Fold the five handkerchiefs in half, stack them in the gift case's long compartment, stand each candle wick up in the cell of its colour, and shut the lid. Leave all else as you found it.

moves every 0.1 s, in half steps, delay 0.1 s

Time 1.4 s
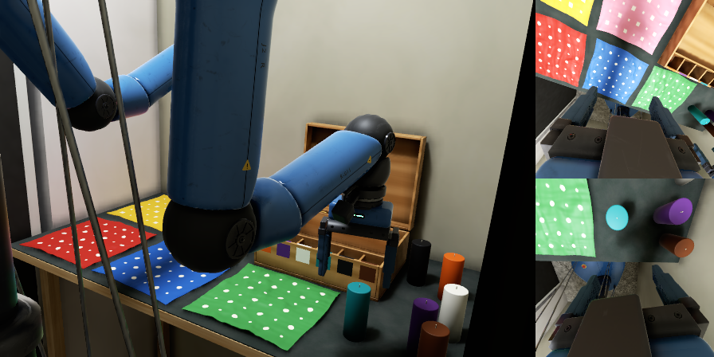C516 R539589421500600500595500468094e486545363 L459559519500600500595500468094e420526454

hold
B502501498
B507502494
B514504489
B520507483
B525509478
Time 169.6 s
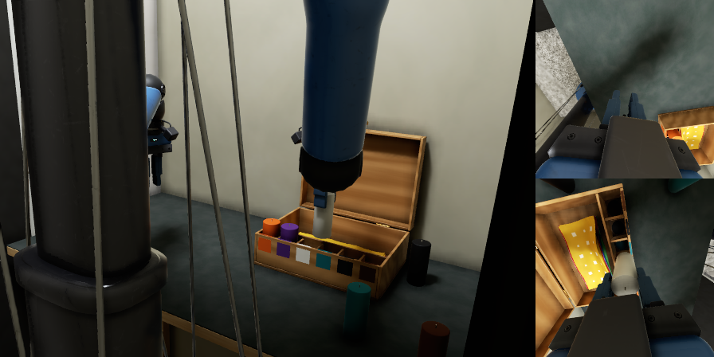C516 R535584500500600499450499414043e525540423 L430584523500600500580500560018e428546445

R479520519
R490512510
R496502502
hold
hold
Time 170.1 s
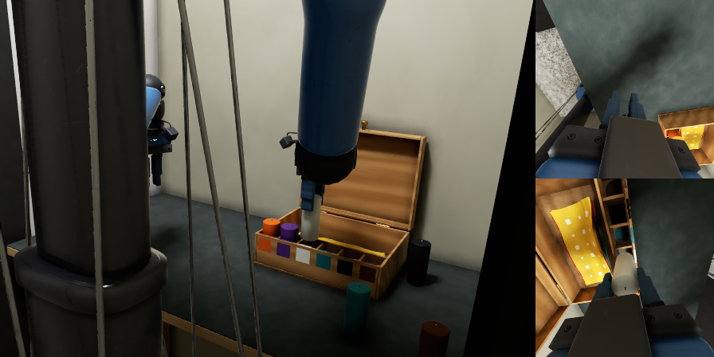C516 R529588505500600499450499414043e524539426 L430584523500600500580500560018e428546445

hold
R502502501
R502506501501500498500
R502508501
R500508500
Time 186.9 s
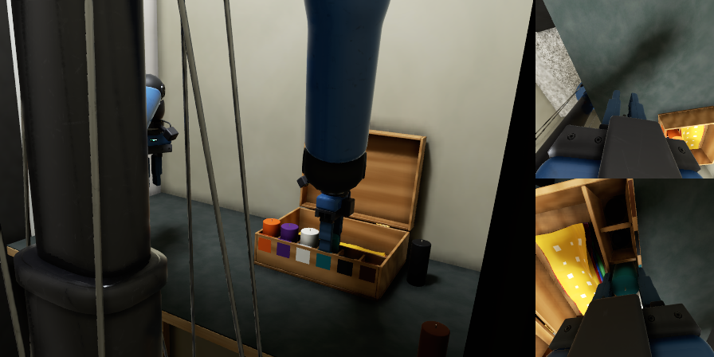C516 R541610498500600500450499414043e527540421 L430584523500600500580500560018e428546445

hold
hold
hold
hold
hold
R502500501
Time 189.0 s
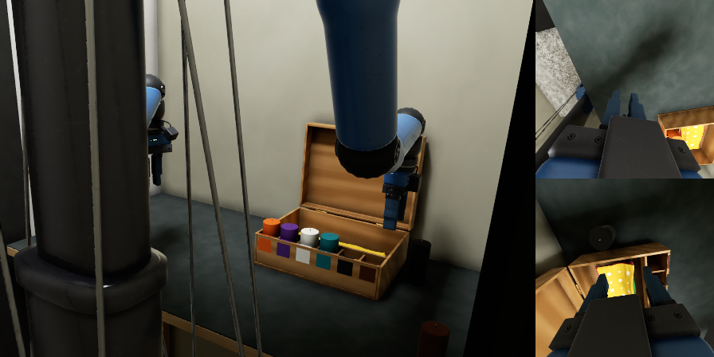C516 R580595499499600500451500413063e540536428 L430584523500600500580500560018e428546445

R576512501
R553508501
R527504501
R508500499
hold
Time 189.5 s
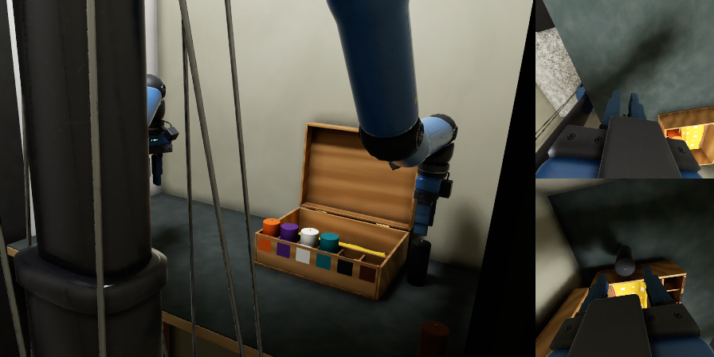C516 R595597499500600500451500413063e550530433 L430584523500600500580500560018e428546445

hold
hold
hold
R500510500
R500520500500500500497
R500532500
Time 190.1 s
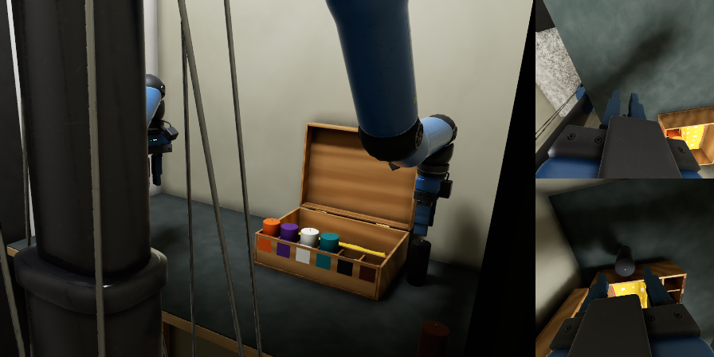C516 R595598499500600500451500413063e550530433 L430584523500600500580500560018e428546445

R502540501
R500542500500498500496
R500542500
R500536500
R500522500
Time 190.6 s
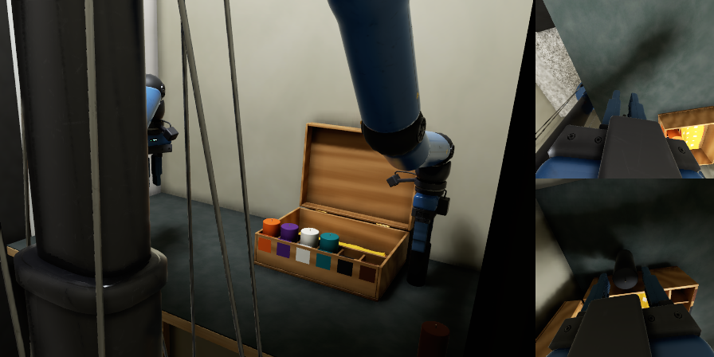C516 R595609499500600500452500412059e552527436 L430584523500600500580500560018e428546445

R500510500
hold
R500500497
hold
R500500500500500500475
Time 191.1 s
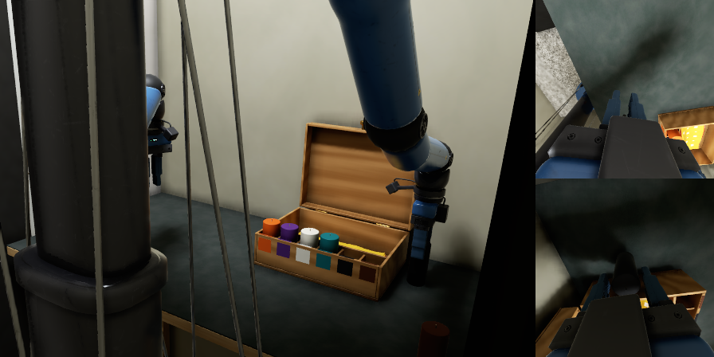C516 R595612499500600500452500412059e553526437 L430584523500600500580500560018e428546445

hold
hold
hold
hold
hold
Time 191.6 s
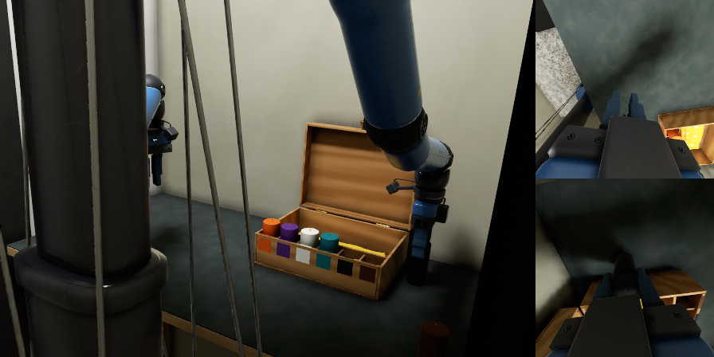C516 R595612499500600500452500412043e553526437 L430584523500600500580500560018e428546445

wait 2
R498492499
R498480499
R500460500
R500442500
R498436499
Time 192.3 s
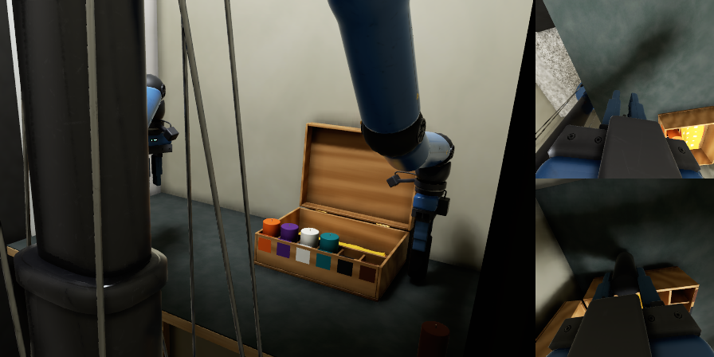C516 R595606499500600500452500412043e552528435 L430584523500600500580500560018e428546446

R496436499
R490436500
R480440497
R471450495500502500500
R465460493
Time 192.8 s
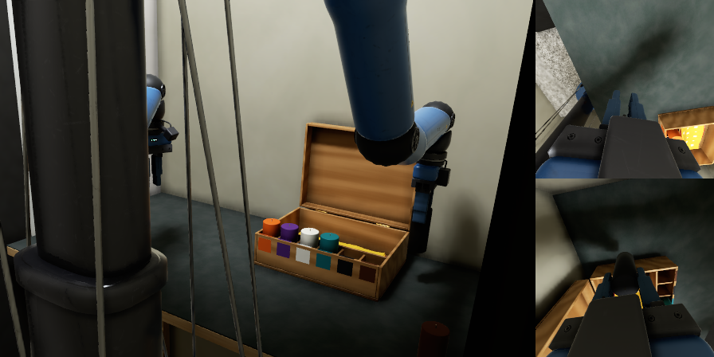C516 R592589499500600501452501412043e548531432 L430584523500600500580500560018e428546446

R452470490497502500500
R442478490497504500500
R437488489
R437494489
R437498489
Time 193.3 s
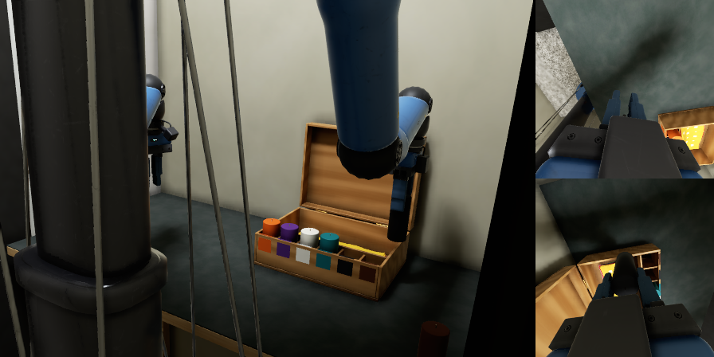C516 R577583496500600499449500414043e541536427 L430584523500600500580500560018e428546446

R437500489
R437502489
R440504488
R443510491
R448516492
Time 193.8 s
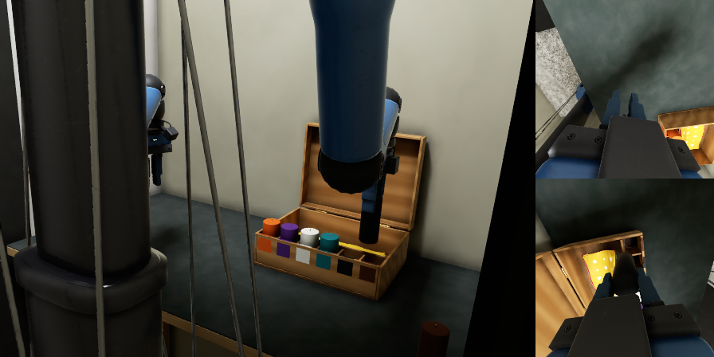C516 R560584493500600499449500414043e533540421 L430584523500600500580500560018e428546446

R461520492
R474518495
R487512497
hold
R500498500
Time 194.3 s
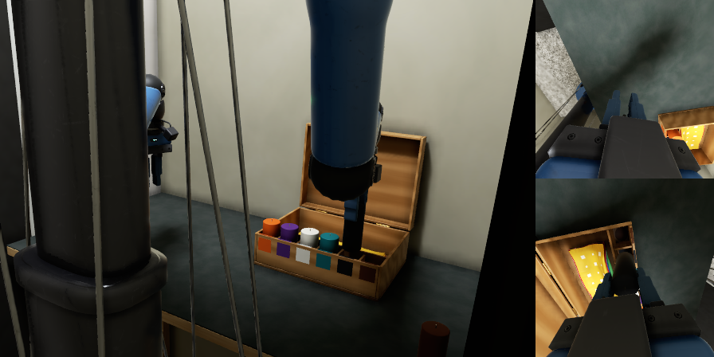C516 R552588492500600499449499414043e529542416 L430584523500600500580500560018e428546446

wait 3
R500500500
R499504502503500500500
R496508502
R497508500
R500508500
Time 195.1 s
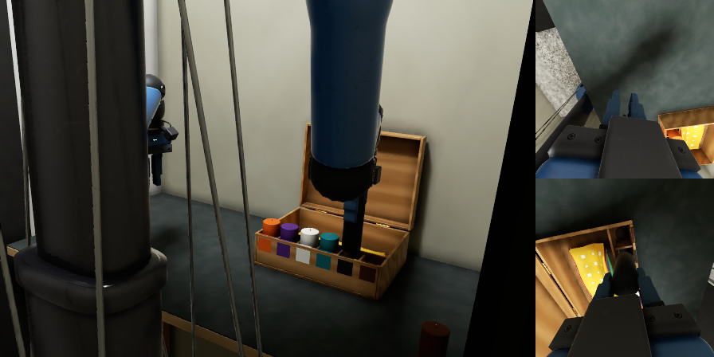C516 R552589492500600500449500414043e529542416 L430584523500600500580500560018e428546445

R500510500
R498510499
R498510499
R500510500
R501510498
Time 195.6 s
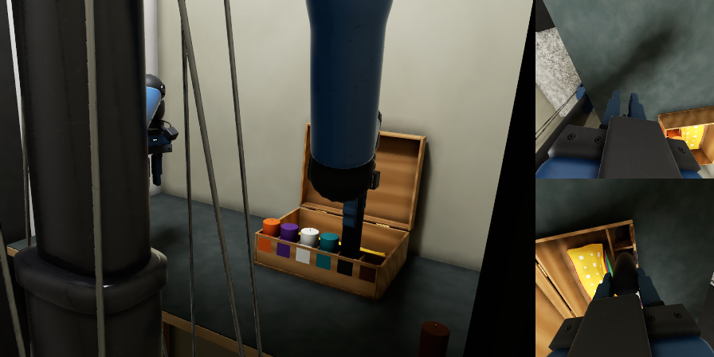C516 R552592492500600500449500414043e529542416 L430584523500600500580500560018e428546445

R501510498
R500510500
R500508500
R500508500
R498510499
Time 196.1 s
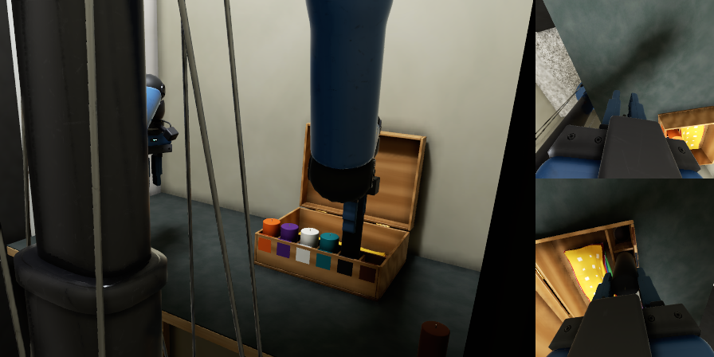C516 R552595492500600501449501414043e529542415 L430584523500600500580500560018e428546445

R498510499
R500510500
R500510500
R500510500
R498510499
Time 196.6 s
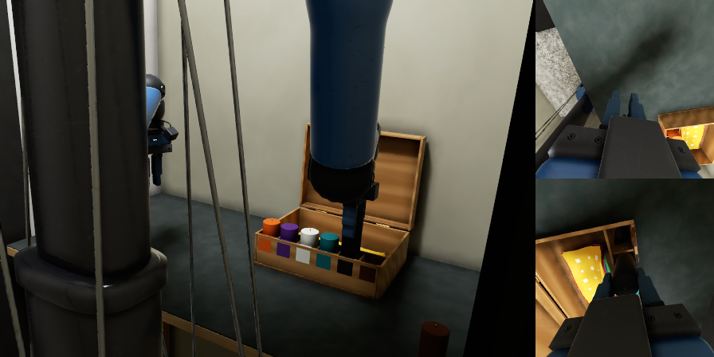C516 R552599492500600501449501414043e528542415 L430584523500600500580500560018e428546445

R500508500
R500508500
R500510500
R498510499
R500510500
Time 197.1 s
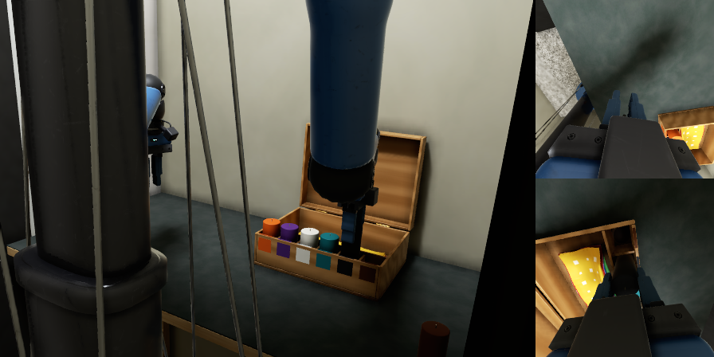C516 R552602492500600500449500414043e528542415 L430584523500600500580500560018e428546445

R500510500
R500508500
R498508499
R500510500
R500510500
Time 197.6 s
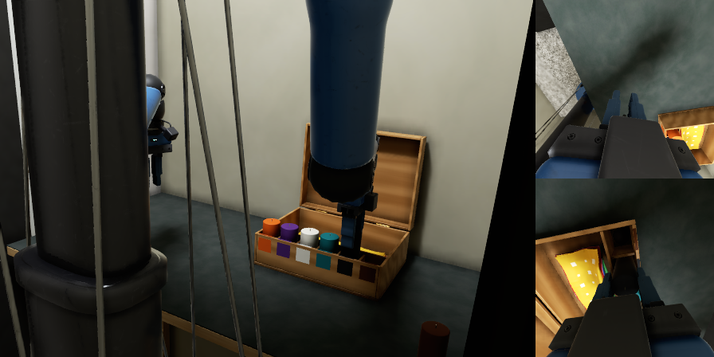C516 R552605492500600500449500414043e528542415 L430584523500600500580500560018e428546445

R500510500
R498510499
R500510500
R500510500
R500508500
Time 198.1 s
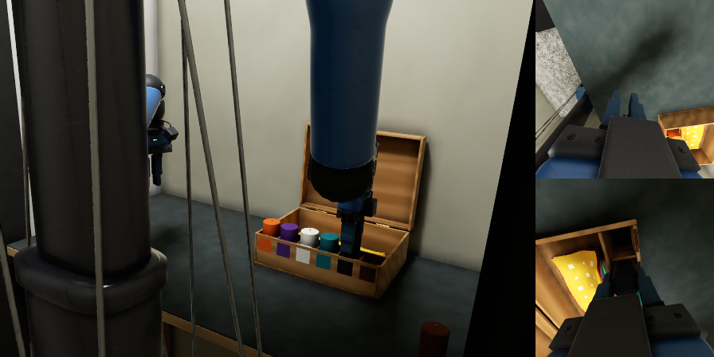C516 R552608492500600500449501414043e529542415 L430584523500600500580500560018e428546446

R500508500
R500506500
hold
hold
R498500499500500500517
hold
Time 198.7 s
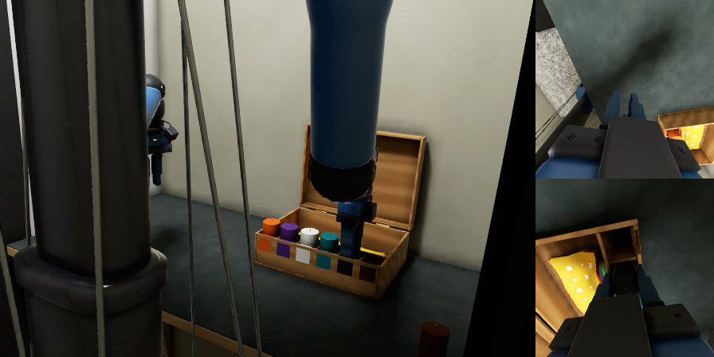C516 R552610492500600501449501414043e529542416 L430584523500600500580500560018e428546445

hold
hold
hold
hold
R500478500
R502454497500500500503
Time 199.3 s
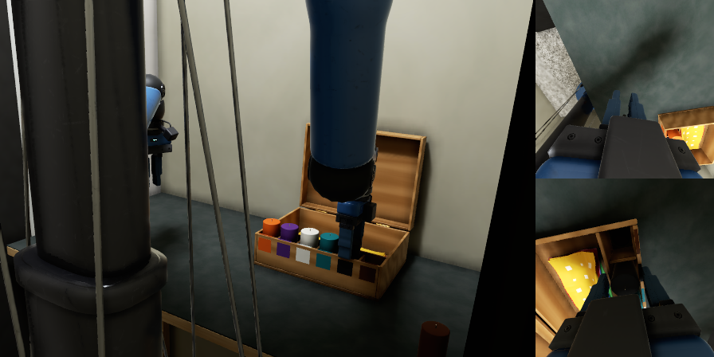C516 R552610492500600501449501414060e529542416 L430584523500600500580500560018e428546445

R506436482
R509432463
R513452442
R517478424
R521492415
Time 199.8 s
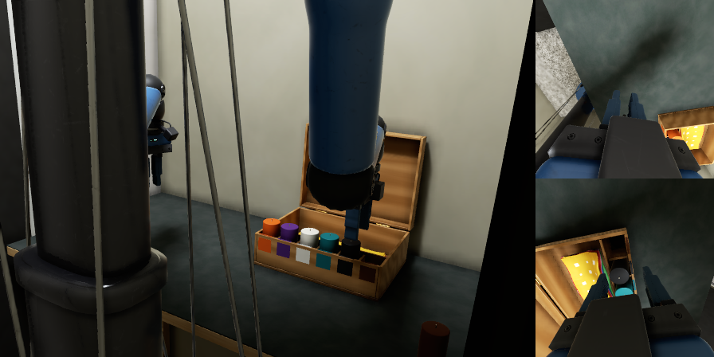C516 R554596484500600501449501414063e527544409 L430584523500600500580500560018e428546446

R524498409497498500500
R523500406
R525498405
R523498403500498500500
R523500403
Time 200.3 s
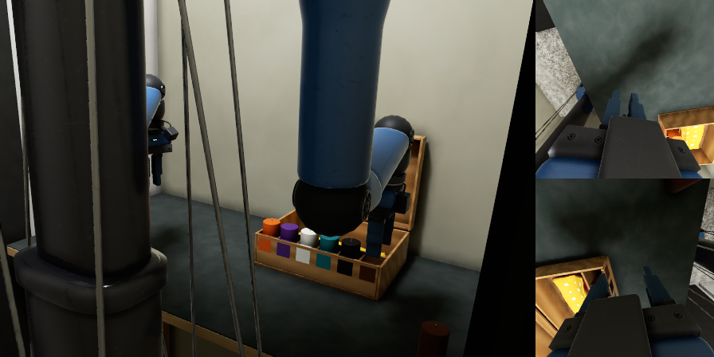C516 R560594459500600500450500413063e521546390 L430584523500600500580500560018e428546446

R525500405
R523502406
R524506409
R524508409
R521508415
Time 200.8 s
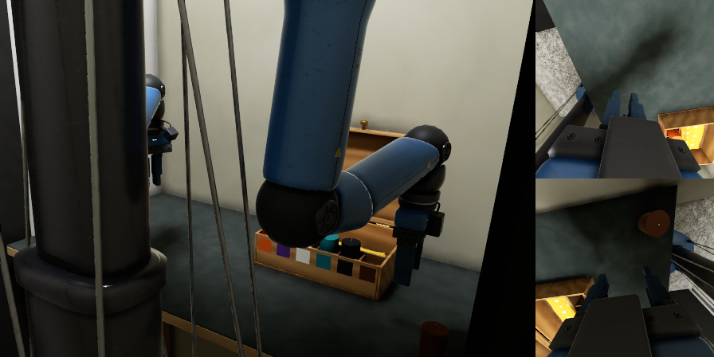C516 R566595433499600501451500413063e508544379 L430584523500600500580500560018e428546446

R514506447
hold
hold
hold
hold
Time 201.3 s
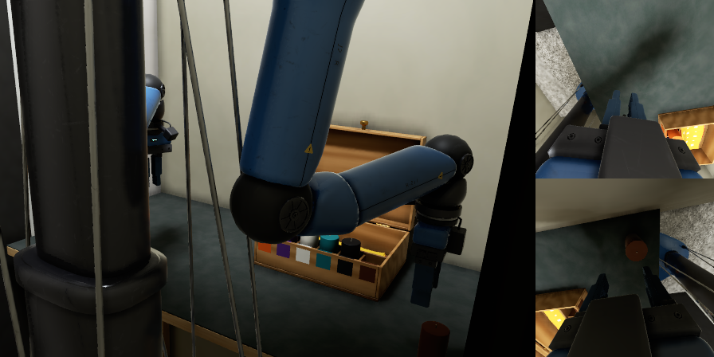C516 R569596421500600501451500413063e502543378 L430584523500600500580500560018e428546445

hold
hold
hold
hold
R503500500 B500501500
R506500499 B499503500
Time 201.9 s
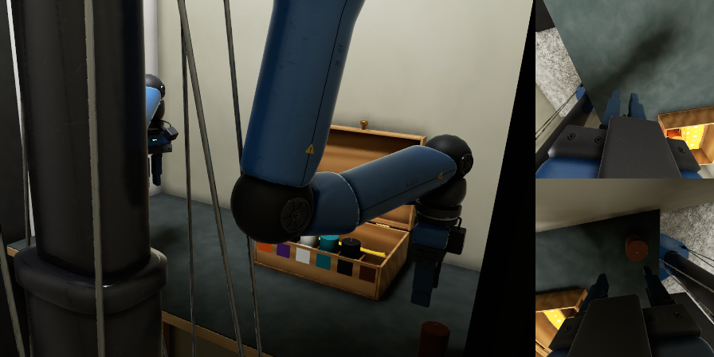C516 R569596421500600500451500413063e502543378 L430584523500600500580500560018e428546445

R508500499 B499504500
R508498499 B499505500
R510498497 B498506500
R514500496 B497507500
R517500495 B497508500
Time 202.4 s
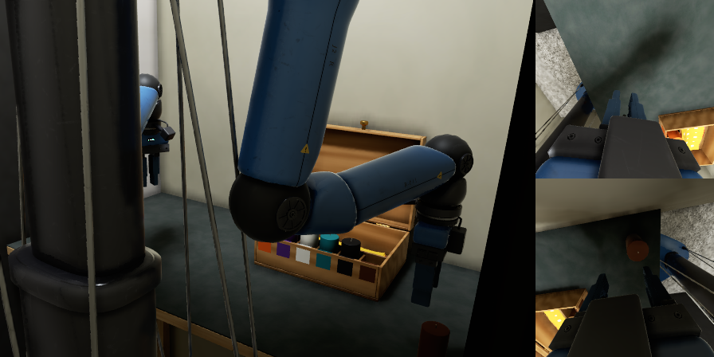C516 R569596422500600500451500413063e501544380 L428584523500600500580500560018e426546446

R519500495 B498510500
R521500493 B498511500
R522498495 B497511500
R524498496 B496512500
R525500494 B496513500
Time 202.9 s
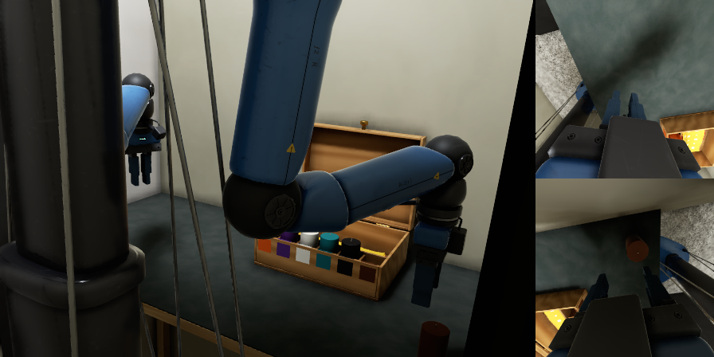C516 R570596422500600500451500413063e499544385 L422584525500600500580500560018e420546448

R527500491 B496514500
R527498491 B496514500
R529498492 B496514500
R531500494498500499500 B496515500
R532500492 B495516500
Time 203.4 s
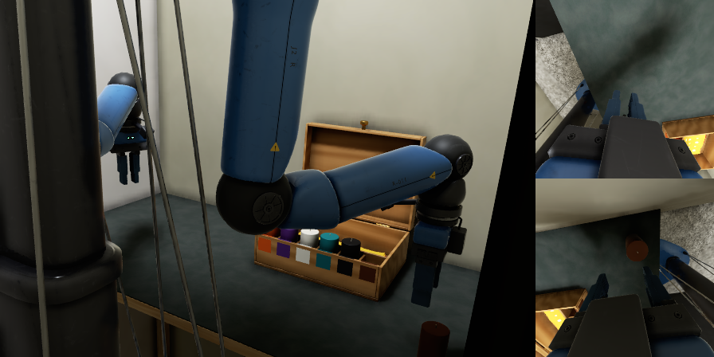C516 R569596422500600500451500413063e496545390 L414584527500600500580500560018e412546449

R532498492 B495516499
R530498491 B495516499
R532500492 B496516500
R532500492 B496516500
R532500492 B496515500
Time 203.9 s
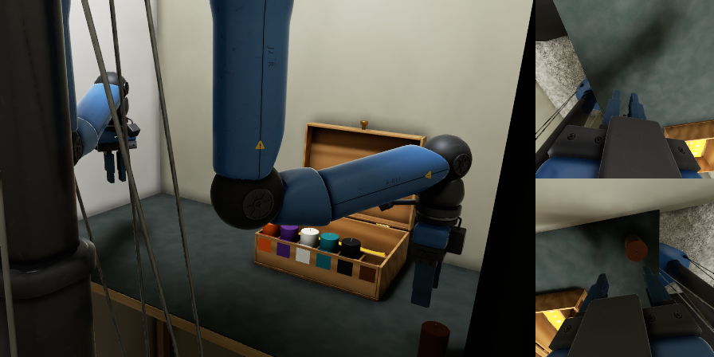C516 R569596421500600500451500413063e494546396 L406584529500600500580500560018e403546452

R531500494 B495515500
R531500494 B495515500
R530498491 B496515500
R527498491 B496514500
R526500493 B496513500
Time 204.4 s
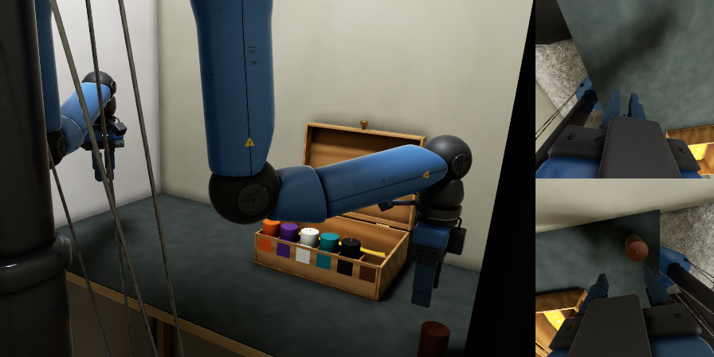C516 R569596421500600500451500413063e493546400 L397584531500600500580500560018e395546454

R525500494 B496513500
R525500494 B497512500
R522500495 B497511500
R519500495 B497510500
R519498495 B497509500
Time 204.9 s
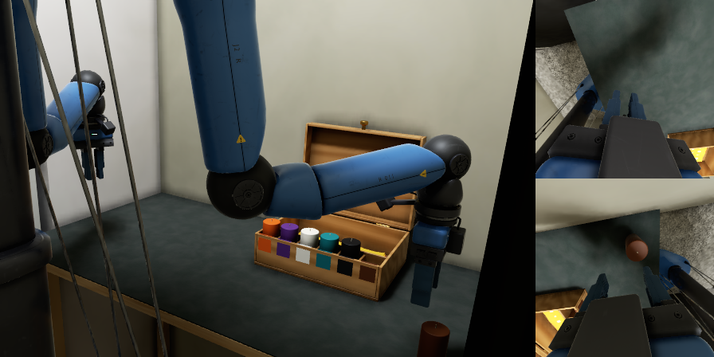C516 R569596422500600500451500413063e492545403 L390584533500600500580500560018e388546456

R517498495 B498508500
R514500496 B498507500
R512500497 B498506500
R508500499 B499504500
R507500498 B499503500
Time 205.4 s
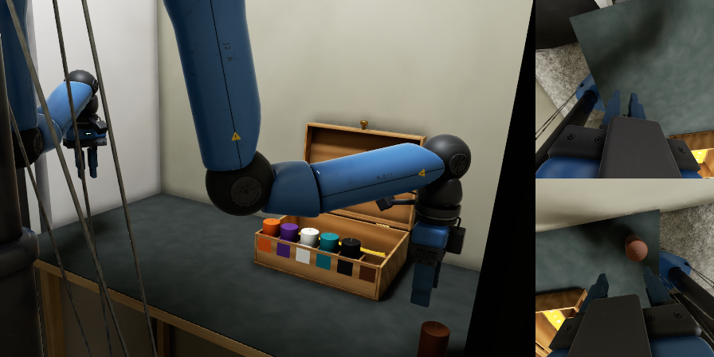C516 R569596422500600500451500413063e491545405 L386584534500600500580500560018e384546457

hold
B500501500
hold
hold
hold
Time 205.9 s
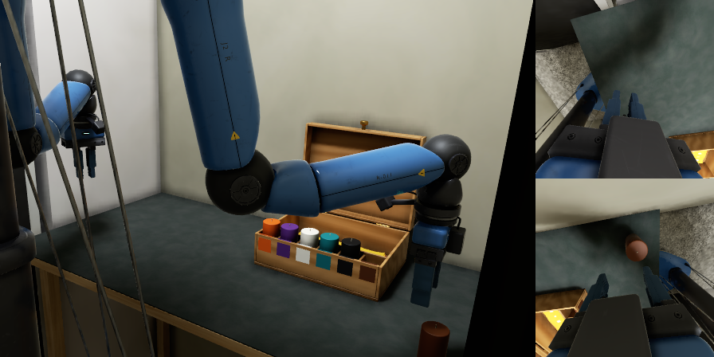C516 R569596422500600500451500413063e491545405 L385584534500600500580500560018e383546457

R502500484
R506502467
R511508457
R511516457500498500497
R507528472
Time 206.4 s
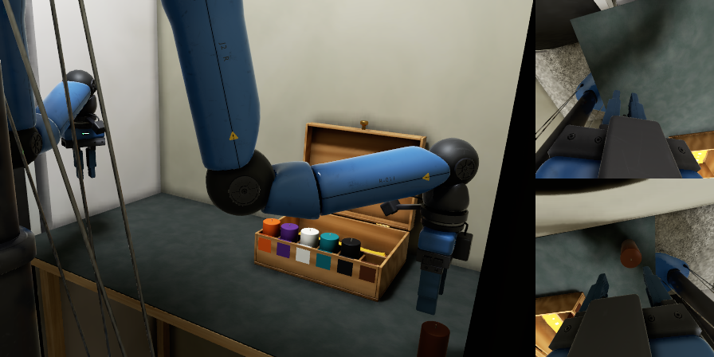C516 R570597416500600500451500413063e492544404 L385584534500600500580500560018e383546457

R503540487
R501548496
R500550500
R500540500
R500528500
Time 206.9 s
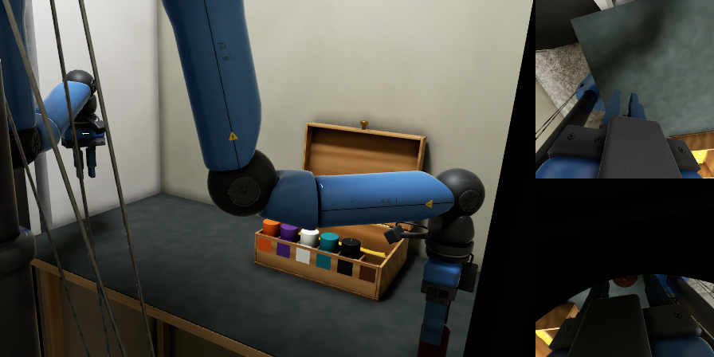C516 R571608412500600500452500412060e492544403 L385584534500600500580500560018e383546457

R500514500
R500504500500500500497
hold
hold
hold
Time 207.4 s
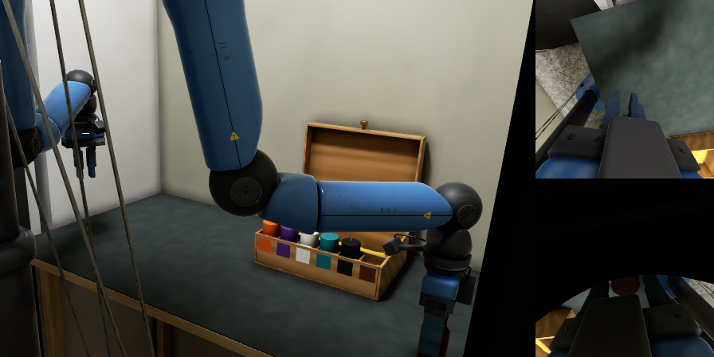C516 R572612412500600500452500412060e493544404 L385584534500600500580500560018e383546457

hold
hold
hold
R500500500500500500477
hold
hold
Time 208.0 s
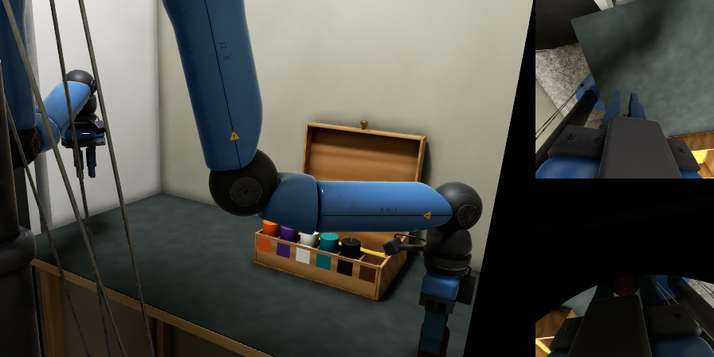C516 R572612412500600500452500412044e493544404 L385584534500600500580500560018e383546457

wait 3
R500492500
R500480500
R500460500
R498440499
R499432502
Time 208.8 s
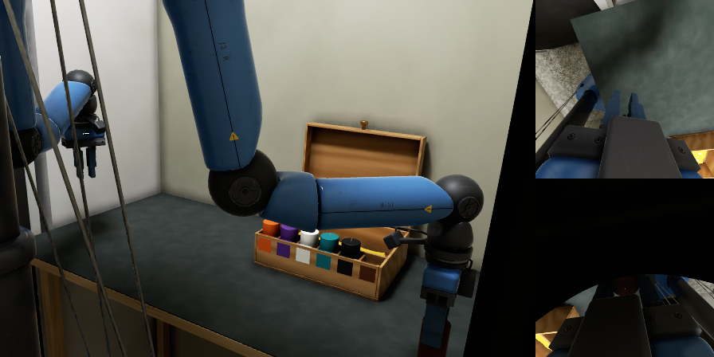C516 R572608412500600500452500412043e492544403 L385584534500600500580500560018e383546457

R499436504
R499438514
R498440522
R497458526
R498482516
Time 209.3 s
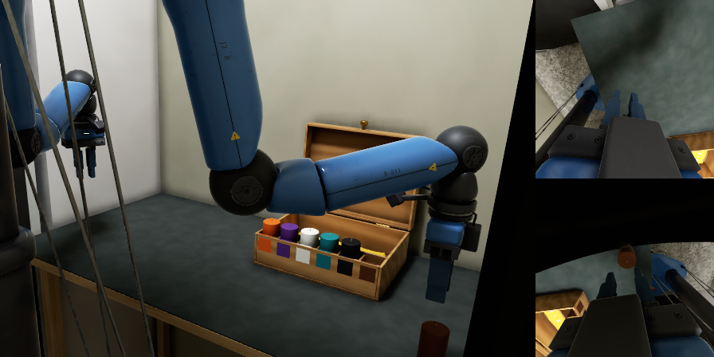C516 R571590414500600500452500412034e493544404 L385584534500600500580500560018e383546457

hold
hold
R501508493500500500506
R502518488500500500520
R502530484
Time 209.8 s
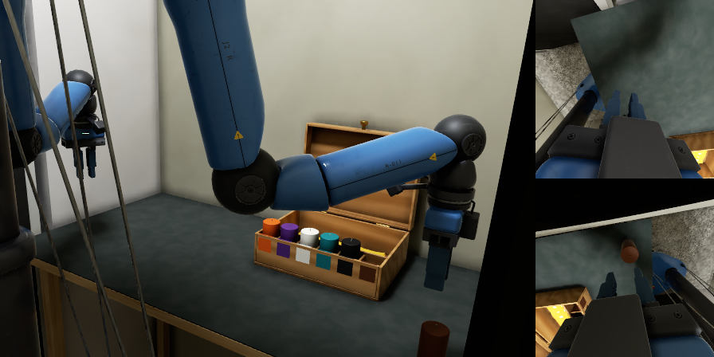C516 R571588416500600500452500412034e493544404 L385584534500600500580500560018e383546457

R504538482500500500527
R501542486
R500544490
R502544494
R502544497
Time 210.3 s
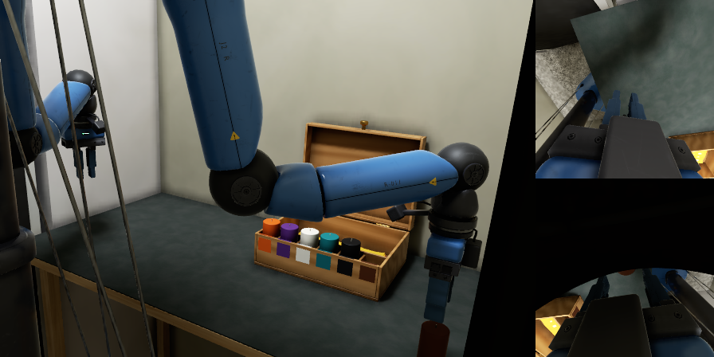C516 R572599412500600500452500412061e493544404 L385584534500600500580500560018e383546457

R501544498
R501544498501502498497
R500536500
R498524499500500500500
R498512499
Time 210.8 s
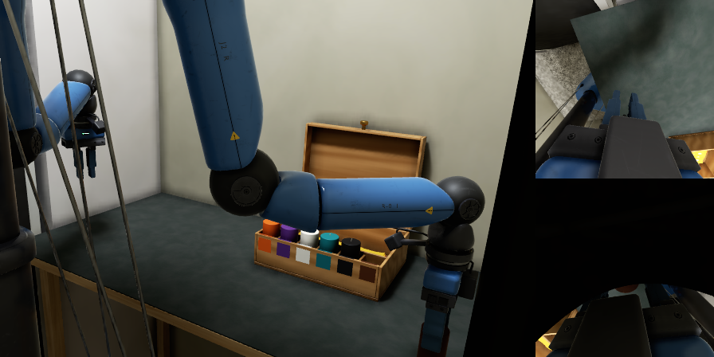C516 R572611412500600500451500413061e493544403 L385584534500600500580500560018e383546457

hold
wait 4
R500500500500500500476
hold
hold
R500498500
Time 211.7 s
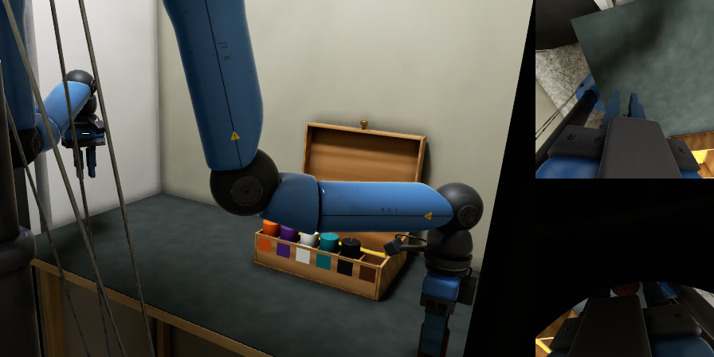C516 R572612412500600500451500413047e493544403 L385584534500600500580500560018e383546457

hold
hold
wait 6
R500490500
R500478500
R498458499
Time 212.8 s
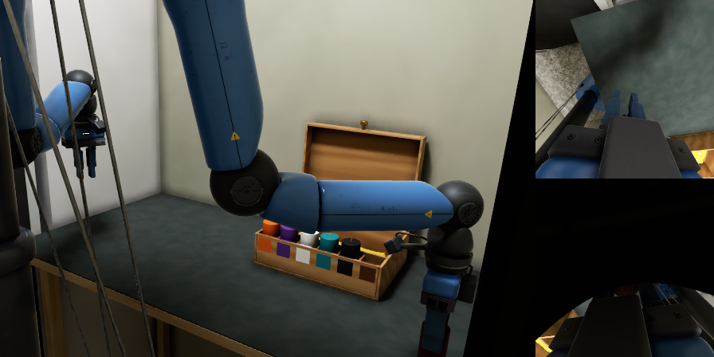C516 R572611412500600500451500413043e493544403 L385584534500600500580500560018e383546457

R498442499
R499434502
R501432506
R499434514
R498438522
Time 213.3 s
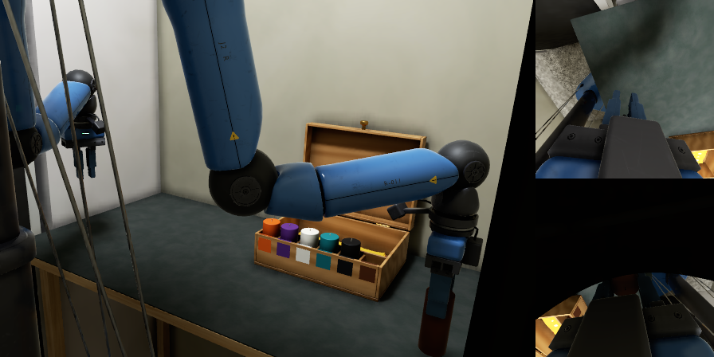C516 R572594413500600500451500413043e493544404 L385584534500600500580500560018e383546457

R496454530
R496470538
R494480546
R494484556500502500500
R492488565
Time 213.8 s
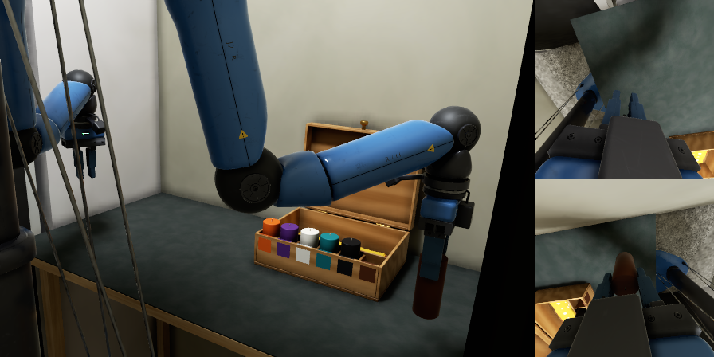C516 R571585423500600500451500413043e494544406 L385584534500600500580500560018e383546457

R491490569
R491492569503502500500
R492494568
R493496566
R493498563500500500500
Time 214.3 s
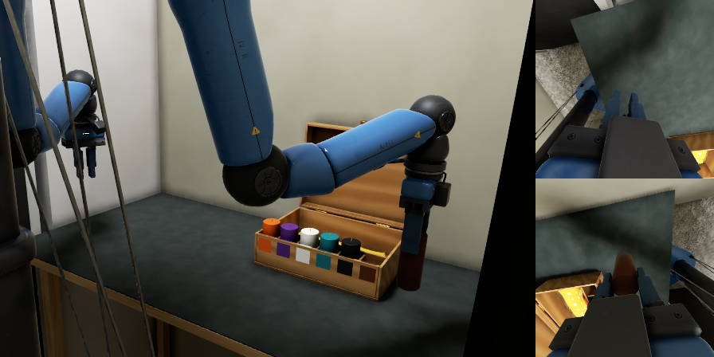C516 R568583442500600500450500414043e497543410 L385584534500600500580500560018e383546457

R492500562
R492500565
R492498565
R492498565
R492500562
